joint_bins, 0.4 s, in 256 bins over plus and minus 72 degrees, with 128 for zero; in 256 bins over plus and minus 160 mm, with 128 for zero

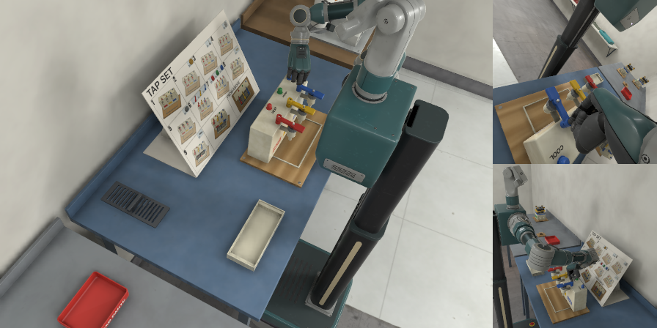R joints 58 92 -77 110 121 -82 -109, 293 -337 1005, 0 1 -100, -50 87 1, 0, tips 21 44 80, 18 44 122, 6 43 75, -10 40 67, -22 39 60. Torso joints 799. Base. Camera 12 794 2042, 22 -56 -80, -89 -45 7

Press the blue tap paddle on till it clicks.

129 129 129 129 128 127 129 0 128 128 128 129 125 127 128 128 128 128 128 128 128 128 128 128 128 128 128
